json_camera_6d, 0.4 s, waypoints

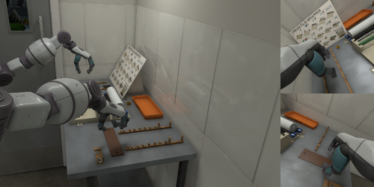R -123 159 1146, -11 83 55, 95 -7 30, 38, tips 22 18 143, 23 98 145, 9 55 93. L -379 -153 1694, -6 92 38, -96 6 -29, 40, tips 22 -28 153, 34 -88 154, 9 -88 154. Base. Camera 1476, 5 -92 -39
{"right": {"position": [-0.123, 0.159, 1.146], "rotation": [-0.288, -0.560, 0.777, 0.951, -0.073, 0.300], "gripper": 0.038, "thumb": [0.022, 0.018, 0.143], "index": [0.023, 0.098, 0.145], "middle": [0.009, 0.055, 0.093]}, "left": {"position": [-0.379, -0.153, 1.694], "rotation": [0.288, 0.381, -0.879, -0.956, 0.060, -0.287], "gripper": 0.040, "thumb": [0.022, -0.028, 0.153], "index": [0.034, -0.088, 0.154], "middle": [0.009, -0.088, 0.154]}, "base": [0.000, 0.000, 0.000]}

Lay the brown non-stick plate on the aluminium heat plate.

{"right": {"position": [-0.131, 0.212, 1.182], "rotation": [-0.281, -0.569, 0.773, 0.954, -0.075, 0.291], "gripper": 0.038, "thumb": [0.022, 0.018, 0.143], "index": [0.023, 0.098, 0.145], "middle": [0.009, 0.054, 0.093]}, "left": {"position": [-0.379, -0.153, 1.694], "rotation": [0.288, 0.381, -0.879, -0.956, 0.059, -0.288], "gripper": 0.040, "thumb": [0.022, -0.029, 0.153], "index": [0.034, -0.087, 0.154], "middle": [0.009, -0.088, 0.154]}, "base": [0.000, 0.000, 0.000]}
